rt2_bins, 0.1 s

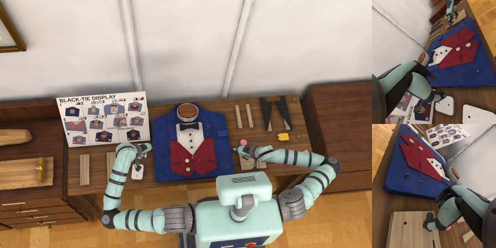R 383 -126 897, 5 3 -100, 64 76 6, 17, tips 14 19 91, 14 60 91, 5 37 62. L 398 341 1001, 0 0 -100, -61 79 0, 21, tips 13 -16 105, 13 -62 106, 6 -36 62. Base. Camera -231 279 2761, 40 -7 -91, -11 -99 3

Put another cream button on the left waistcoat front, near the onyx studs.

0 128 110 127 129 129 117 202 128 128 128 128 128 128 128 128 128 128 128 128 128 128 128 188 128 128 128 128 128 128 128 128 128 128 128 128
